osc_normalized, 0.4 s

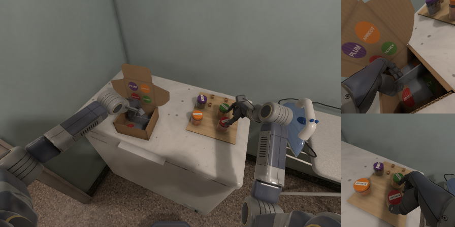R 565 -261 104, 13 41 -90, 95 -31 0, 44, tips 15 6 124, 15 87 125, 6 44 74, -10 40 66, -22 39 59. L 605 175 60, 3 8 -100, -95 31 -1, 17, tips 15 -30 124, 23 -62 125, 6 -63 126, -10 -40 66, -21 -39 60. Base. Head 0 49. Camera 112 0 659, 65 0 -76, 0 -100 0

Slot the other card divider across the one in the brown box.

[0.000, 0.000, 0.000, 0.000, 0.000, 0.000, 0.09, 0.000, 0.000, 0.000, 0.000, 0.000, 0.000, 0.000, 0.000, 0.000, 0.000, 0.000, 0.000, 0.000, 0.000, 0.000, 0.000, 0.000, 0.000, 0.000, 0.000, 0.000, 0.96, 0.000, -0.049, 0.005, 0.001, 0.056, 0.006, 0.005, 0.060, 0.001, 0.000, 0.000, 0.000, 0.000, 0.000, 0.000, 0.000, 0.000, 0.000, 0.000, 0.000]
